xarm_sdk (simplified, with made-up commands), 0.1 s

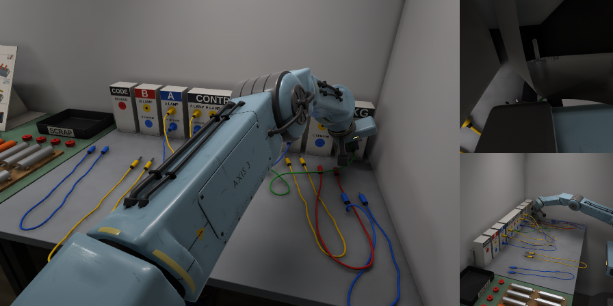R 837 -285 869, 49 -40 -77, 0 -89 46, 11. Base. Camera 37 -130 1238, 86 21 -47, 25 -97 1
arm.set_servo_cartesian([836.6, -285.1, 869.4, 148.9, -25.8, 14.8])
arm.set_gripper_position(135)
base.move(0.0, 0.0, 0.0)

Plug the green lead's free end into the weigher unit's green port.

arm.set_servo_cartesian([837.5, -284.5, 869.6, 148.4, -25.9, 15.5])
arm.set_gripper_position(312)
